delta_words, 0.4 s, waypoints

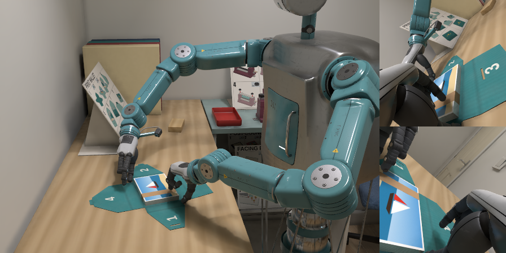R -193 564 1091, -4 94 -33, -13 -34 -93, 29, tips 15 16 125, 15 76 126, 7 44 75. L -37 564 1009, -23 94 25, 63 34 -70, 27, tips 16 -17 124, 15 -76 125, 6 -43 74. Base. Camera 590, 0 34 94, 100 0 0

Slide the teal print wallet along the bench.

R up 19 away 1 tipaway 0 close 2t502502499i501500500m500500500 L left 1 up 20 near 1 tipaway 0 open 1t499501500i500500500m500500500 B500500500
